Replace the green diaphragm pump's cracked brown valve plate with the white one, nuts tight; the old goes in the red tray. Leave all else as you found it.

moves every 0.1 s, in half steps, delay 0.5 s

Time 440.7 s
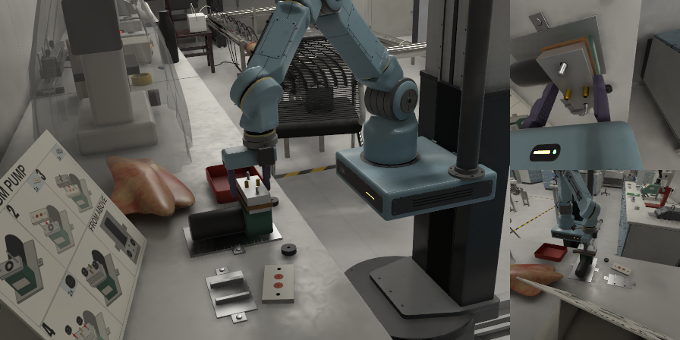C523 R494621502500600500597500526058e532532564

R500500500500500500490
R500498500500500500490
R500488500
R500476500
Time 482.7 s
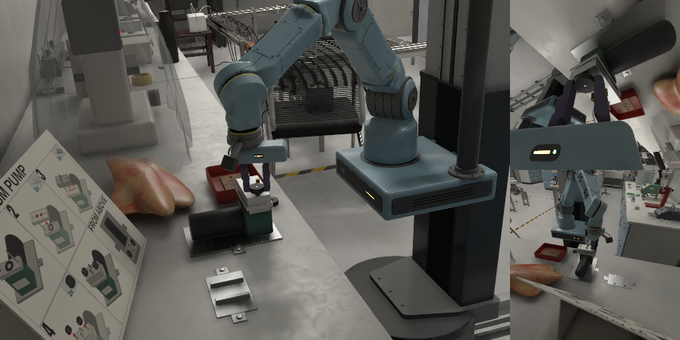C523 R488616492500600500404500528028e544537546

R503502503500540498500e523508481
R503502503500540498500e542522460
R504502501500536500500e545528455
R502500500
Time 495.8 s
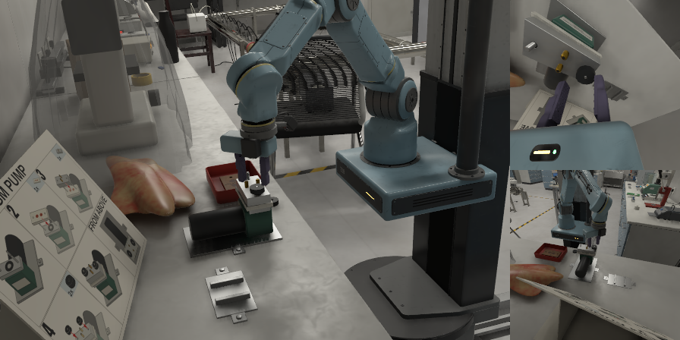C523 R495612490500600500598500482040e536534556

R490500510500394500500
R486500509500394500500
R484502507500396500500
R485506503500400498500
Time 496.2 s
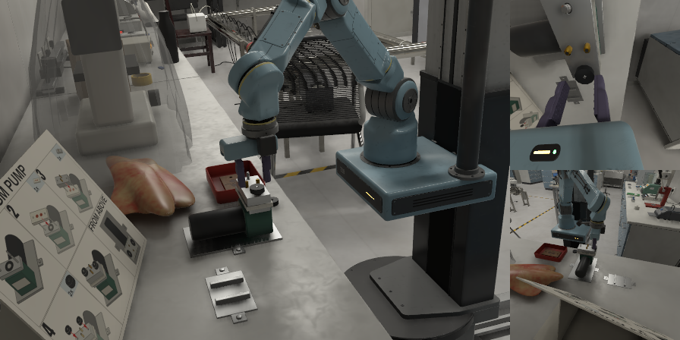C523 R495612493500600500586500552040e532533561

R484512498500400498500
R484520496498398500500
R489520495498416500500
R492512498500456500500
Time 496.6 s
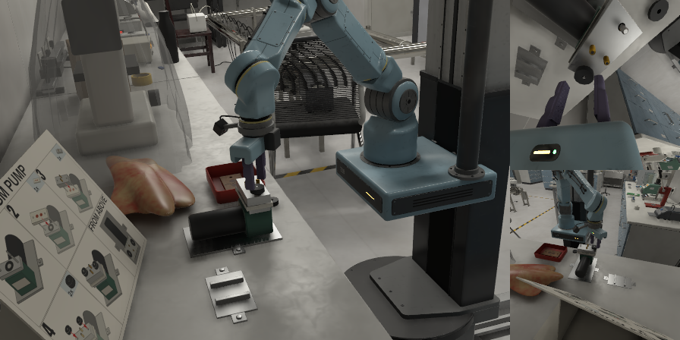C523 R492612496500600500523500597040e526535565

R498502498500488500500
hold
R500500500
R500502500
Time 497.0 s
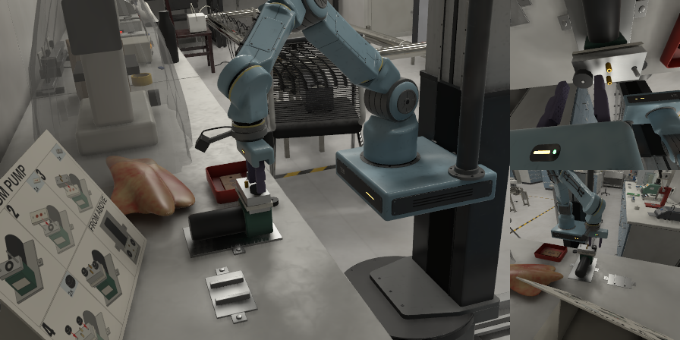C523 R489615495500600500450500587040e520540567

R505504497500498500500
R506506493500498500460
hold
hold
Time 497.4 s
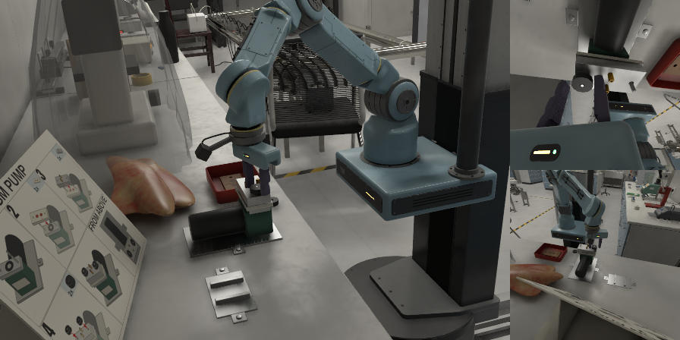C523 R488616495500600500441500580040e520540567

R502500498
hold
hold
R504500501500518500500
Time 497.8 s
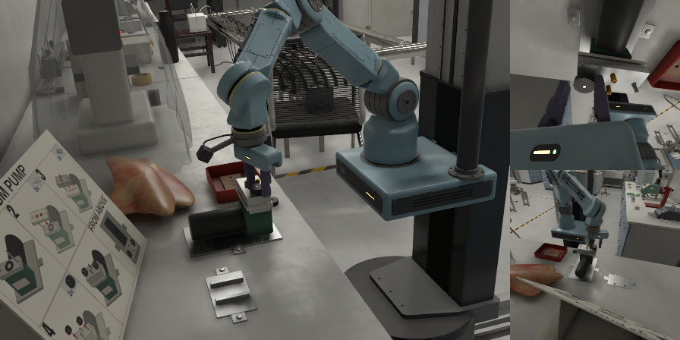C523 R489617494500600500440500580029e520540566

R507500504500560500500
R511500505500592500500
R514500501502602500500
R515500499502604500500
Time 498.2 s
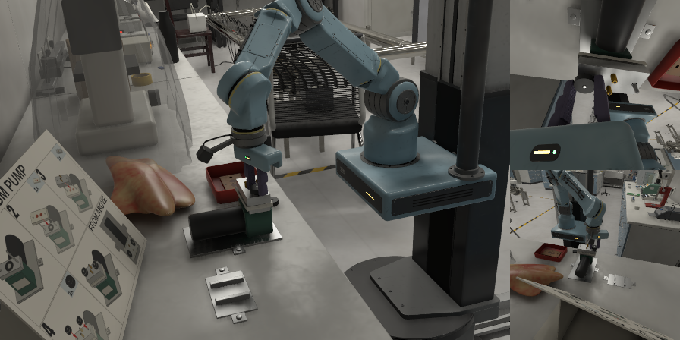C523 R489617494500600500441500581028e520540566

R515500497502606500500
R513500495502604500500
R514500493502606500500
R512500491502608498500
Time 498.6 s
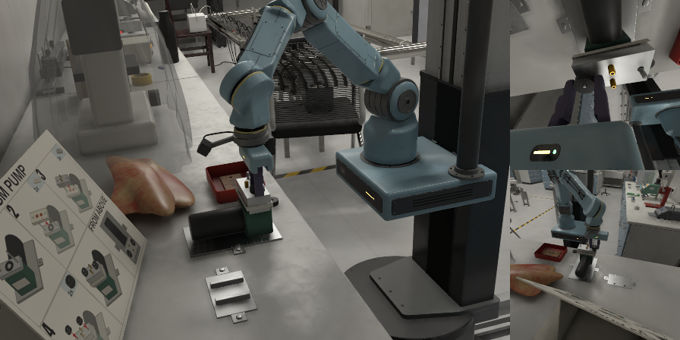C523 R491617495500600500493500600028e524538565

R509500490500608498500
R507500487500608498500
R505500487502610498500
R503500488502608498500
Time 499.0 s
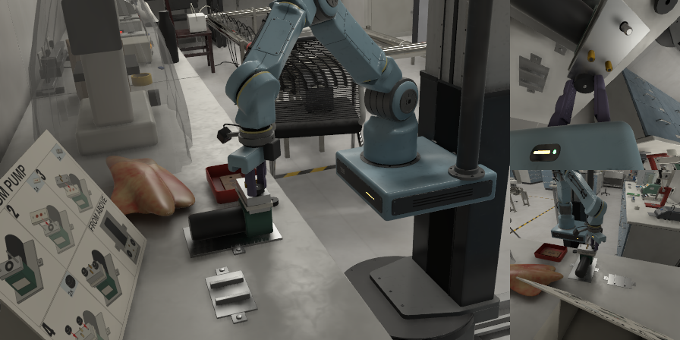C523 R493617494500600500567500575028e529535561

R499500487500612498500
R496500489500612498500
R494500490500612498500
R492500492500614498500
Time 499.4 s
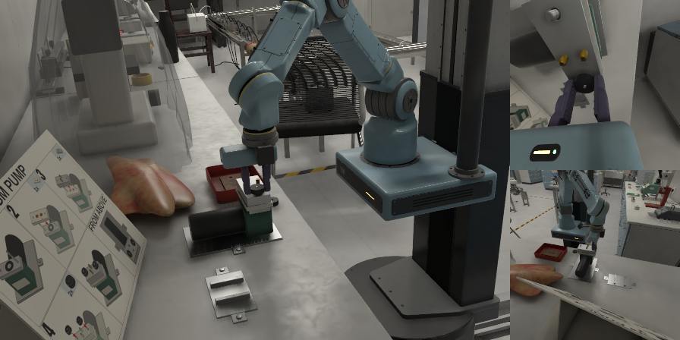C523 R495617491500600500600500503028e535535556

R491500494500614498500
R489500495500616498500
R488500499500614498500
R489500502500614498500
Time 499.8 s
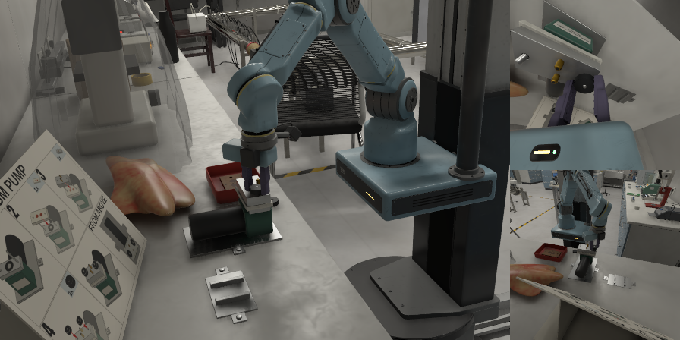C523 R494617489500600500569500428028e539536551

R488500506500614498500
R490500508500614498500
R491500510500614498500
R495500511502616498500
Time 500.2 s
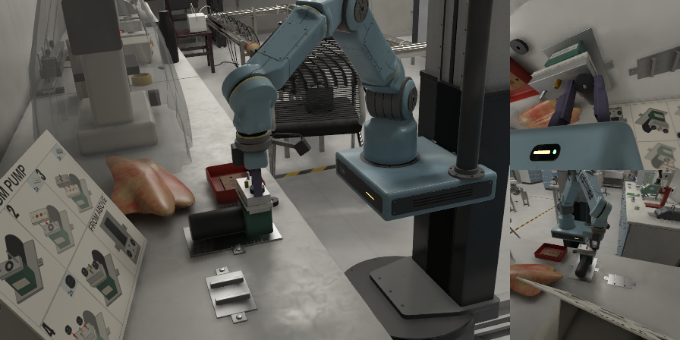C523 R491617488500600500490500400028e543538546

R497500514502614498500
R501500515500612498500
R503500513500614498500
R505500513500614498500
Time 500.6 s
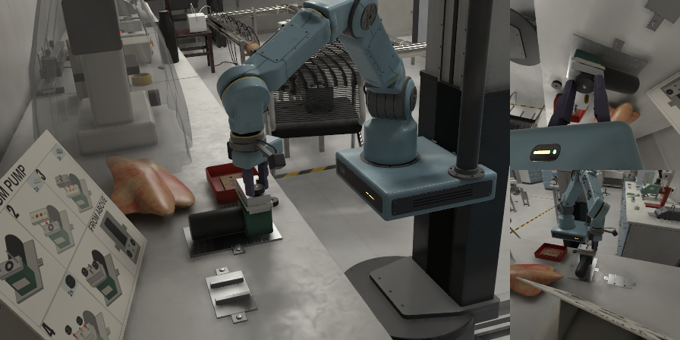C523 R488617489499600499418499443028e547540542

R509500512501614496500
R512500511501616496500
R512500509500614498500
R513500505500612498500
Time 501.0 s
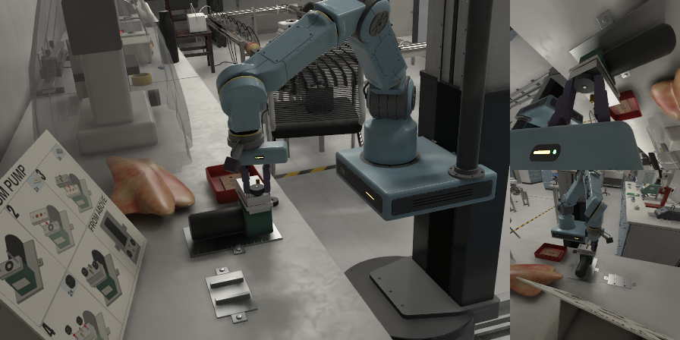C523 R488617492499600500403499524028e552541538

R512500503500588498500
R506500501500542498500
hold
hold
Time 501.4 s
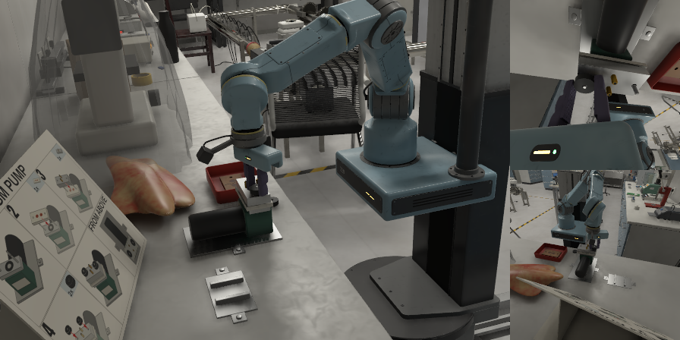C523 R490617495500600500456500590028e559544532

R502500500500500500512
hold
hold
hold
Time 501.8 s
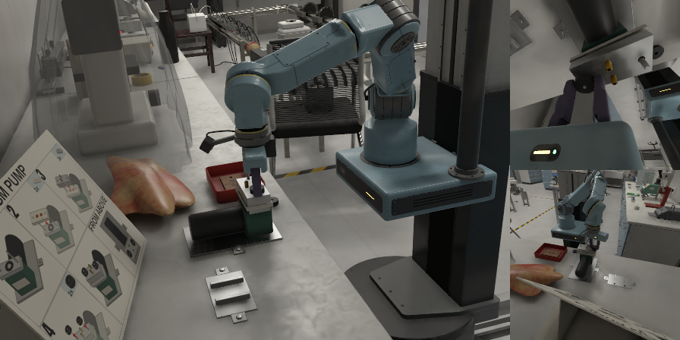C523 R491617495500600500494500600028e563547529

R500498500500496498500
R495488503500478500500e498500500
R490478506500454500500e495494505
R487478501500422500500
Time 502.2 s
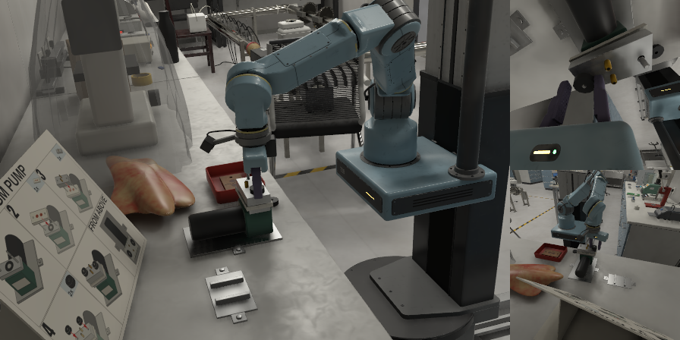C523 R491617495500600500494500600040e563546529

R485484495498398500500
R486492489498386500500
R489498485500386500500
R493500484500384502500
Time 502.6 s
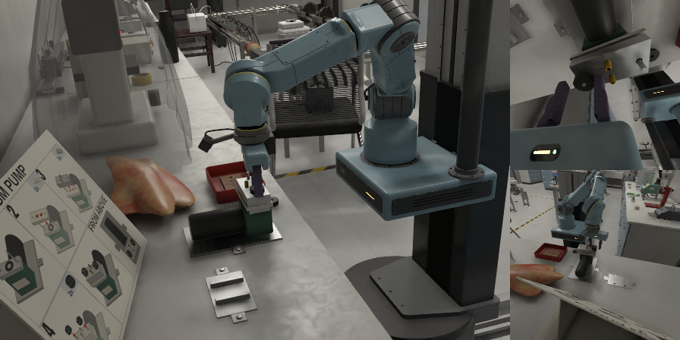C523 R491614496500600500477500597040e563546530

R498500483498386500500
R502498484498384500500
R504500484500386500500
R509498486500386500500
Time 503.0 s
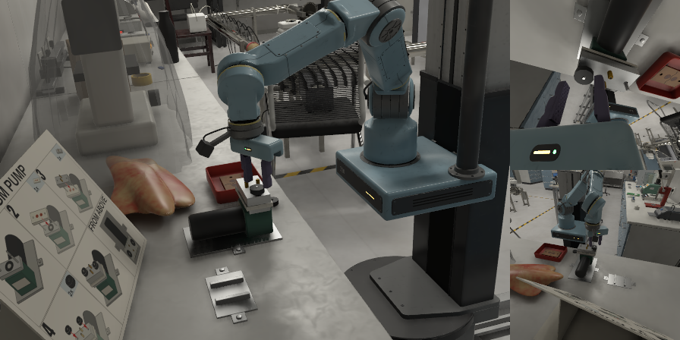C523 R488612493500600500414500550040e555542536

R511500488498386500500
R512500492498384500500
R512500494500386500500
R513500497500384500500
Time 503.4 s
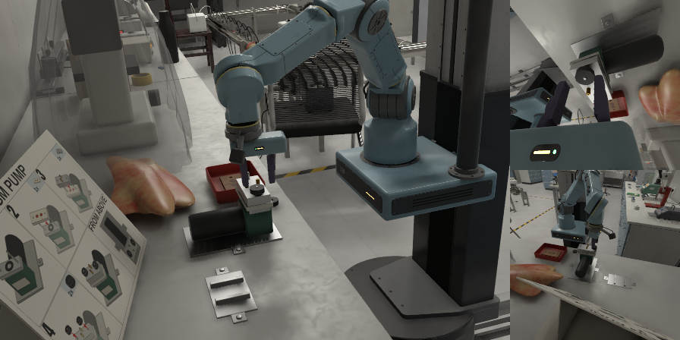C523 R488612490500600500410500457040e549540540

R515500499500384500500
R514500501498384500500
R514500503498384500500
R513500507500386500500
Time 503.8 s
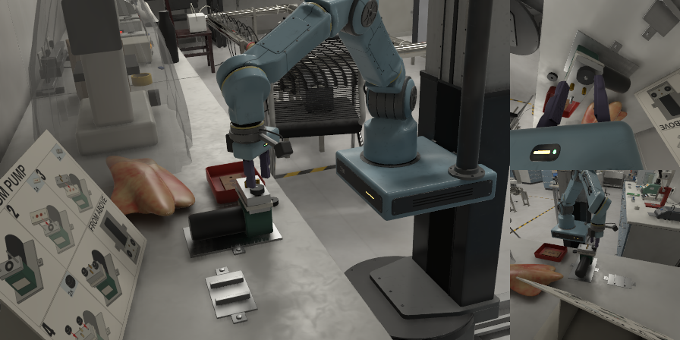C523 R490612488500600500464500407040e545538544

R512500509500386502500
R508500510498388502500
R507498514498388500500
R505500515500390500500
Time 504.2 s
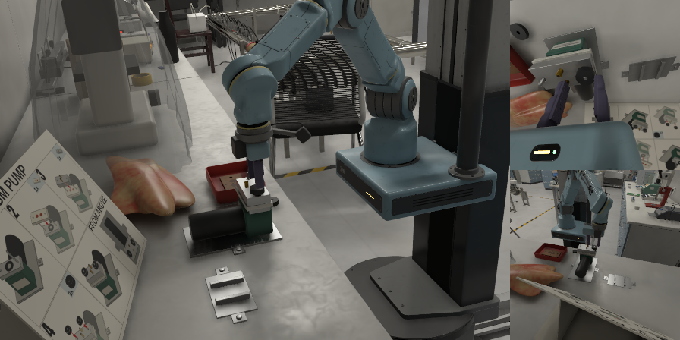C523 R493612488501600500549500413040e541536550

R502500517500392500500
R499500514500394500500
R495500515500394500500
R491502514500394500500
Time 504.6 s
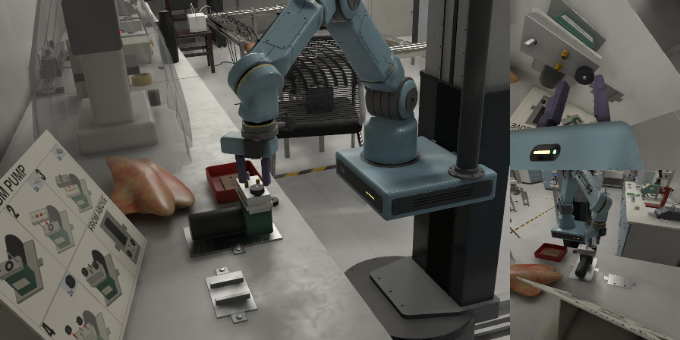C523 R495612490500600500598500480040e537534555

R489504512498396500500
R488510509498396498500
R484520507500392500500
R485524503500406500500
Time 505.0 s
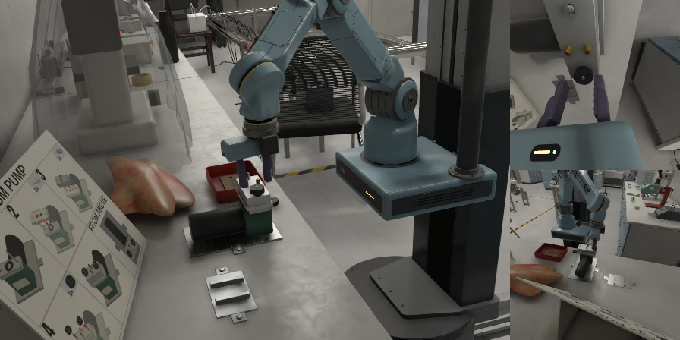C523 R495612494500600500582500557040e533533561

R492512500500450500500
hold
R500500500
hold
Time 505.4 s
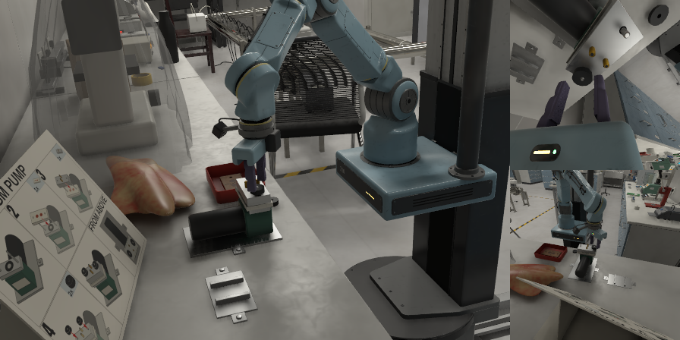C523 R492615496500600500508500600040e526535565

R500502500500500500500
R499502496500496500500
R500504492500494500460
hold
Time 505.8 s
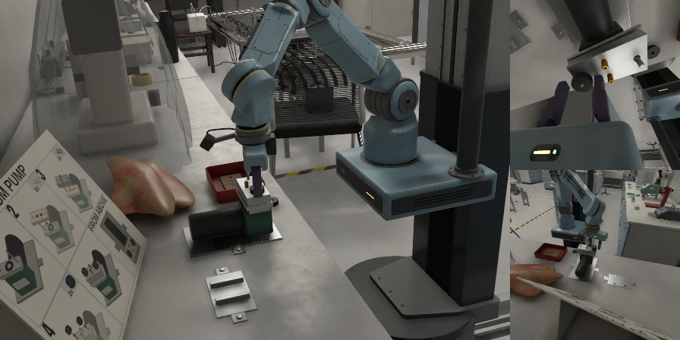C523 R491616496500600500494500600040e524537565

hold
hold
hold
hold
R502500500500518500500
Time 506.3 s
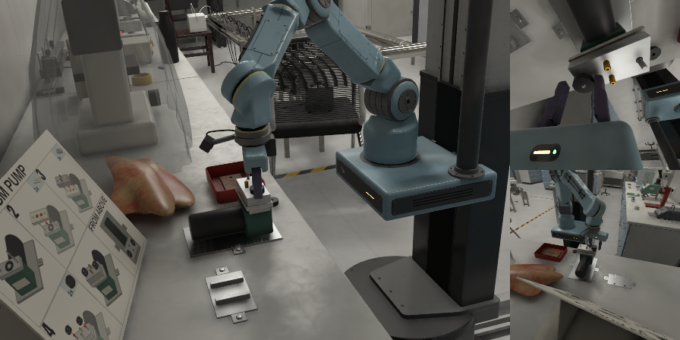C523 R491617495500600500491500600032e524537564

R506500499500558500500
R511500498500592500500
R512500494500604500500
R512500494500606500500
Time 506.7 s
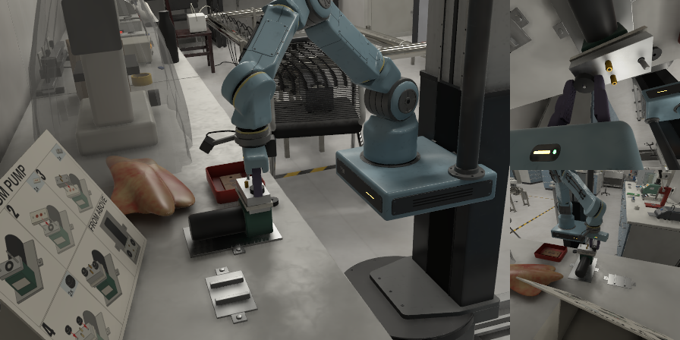C523 R491617495500600500491500600028e524537564

R510500492500606500500
R508500492500606500500
R505500489502608500500
R503500488502610500500e529500470
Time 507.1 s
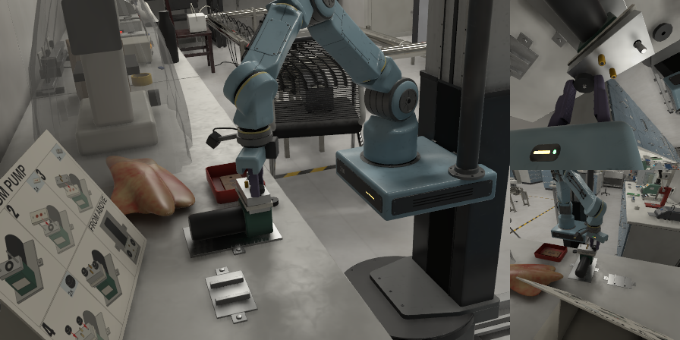C523 R493617494500600500548500588028e528536562

R501500488502612500500e529502470
R499500487502612500500e525506473
R496500489502612498500e521510472
R494500490500612498500
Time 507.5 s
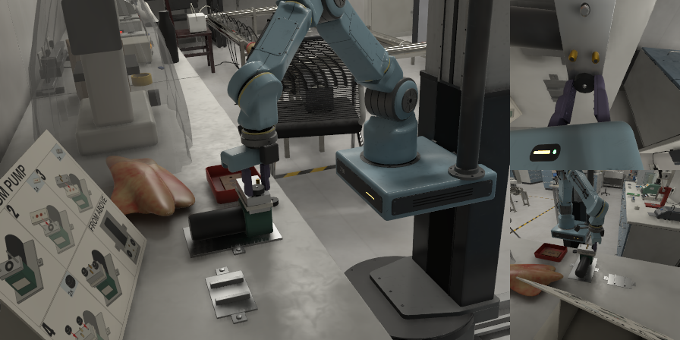C523 R494617492500600500593500536028e534535557

R492500492500610498500
R489500493500612498500
R488500497500614498500
R488500499500612498500
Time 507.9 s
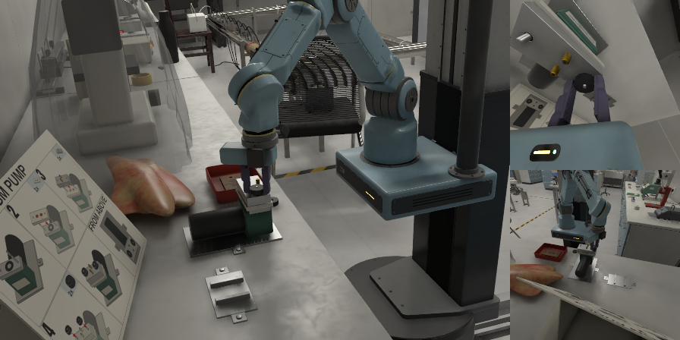C523 R494617490500600500589500454028e539536551

R489500502500612498500
R489500504502612498500
R490500506502612498500
R492500508502612498500
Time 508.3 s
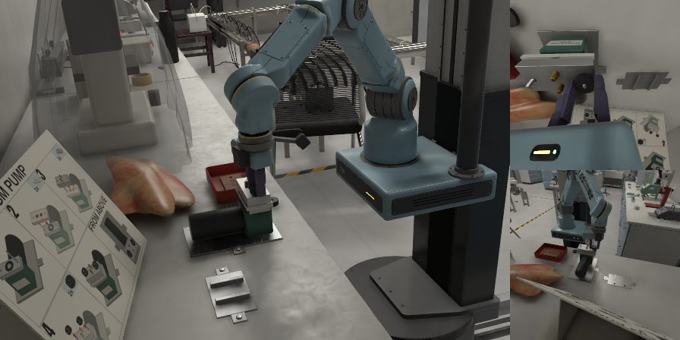C523 R492617488500600500526500403028e543538546

R493500511500612498500
R495500511500612498500
R499500512502610498500
R501500513502610498500
